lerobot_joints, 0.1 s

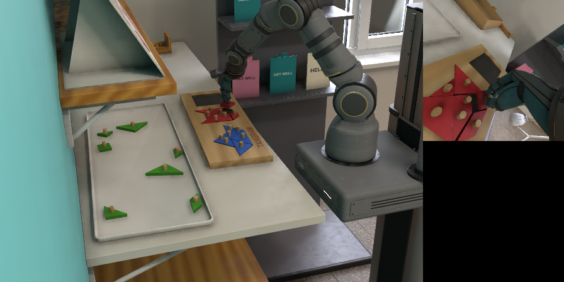R joints 32 29 -34 107 -16 18 50, 260 -449 62, 0 0 -100, -6 -100 0, 6, tips 13 30 105, 21 48 106, 6 50 105. Torso joints 510. Base. Camera 740 1153 736, -23 -87 -44, -96 27 -3
{"j1.pos": 31.6, "j2.pos": 29.1, "j3.pos": -33.9, "j4.pos": 107.2, "j5.pos": -16.4, "j6.pos": 17.8, "j7.pos": 50.1, "grip.pos": 7, "thumb_x.pos": 12.6, "thumb_y.pos": 30.5, "thumb_z.pos": 104.7, "index_x.pos": 20.6, "index_y.pos": 47.7, "index_z.pos": 105.6, "middle_x.pos": 5.6, "middle_y.pos": 49.9, "middle_z.pos": 105.2, "t1.pos": 510.1, "forward.pos": 0.0, "left.pos": 0.0, "turn_left.pos": 0.0}

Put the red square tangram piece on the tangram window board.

{"j1.pos": 30.2, "j2.pos": 30.5, "j3.pos": -34.9, "j4.pos": 107.5, "j5.pos": -16.3, "j6.pos": 17.1, "j7.pos": 52.1, "grip.pos": 0, "thumb_x.pos": 12.4, "thumb_y.pos": 34.1, "thumb_z.pos": 103.3, "index_x.pos": 20.1, "index_y.pos": 46.0, "index_z.pos": 105.0, "middle_x.pos": 5.6, "middle_y.pos": 49.3, "middle_z.pos": 105.4, "t1.pos": 510.1, "forward.pos": 0.0, "left.pos": 0.3, "turn_left.pos": 0.0}
